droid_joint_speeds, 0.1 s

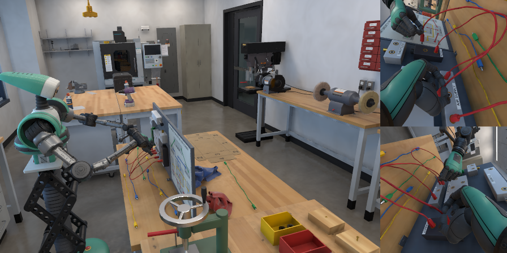R joints 39 29 -21 84 78 -73 -85, 578 -138 184, 50 19 -84, -9 98 17, 0, tips 16 36 105, 19 50 108, 7 44 65, -10 42 58, -22 42 52. L joints 56 41 -68 89 76 -31 -58, 588 65 125, 60 -7 -80, -9 98 -16, 0, tips 18 -37 106, 20 -51 108, 6 -45 65, -10 -42 58, -21 -41 52. Torso joints 383. Base. Camera 374 -1691 854, 27 91 -31, 96 -29 -4

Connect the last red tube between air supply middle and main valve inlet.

[-0.01, 0.00, 0.00, 0.01, 0.00, 0.00, 0.01, 1.00, 0.000, 0.000, 0.000, 0.000, 0.000, 0.000, 0.000, 0.000, 0.000, 0.000, 0.000, 0.000, 0.000, 0.000, 0.000, -0.11, -0.15, -0.02, -0.28, 0.24, 0.08, -0.37, 1.00, 0.000, 0.000, 0.000, 0.000, 0.000, 0.000, 0.000, 0.000, 0.000, 0.000, 0.000, 0.000, 0.000, 0.000, 0.000, 0.000, 0.000, 0.000, 0.00]
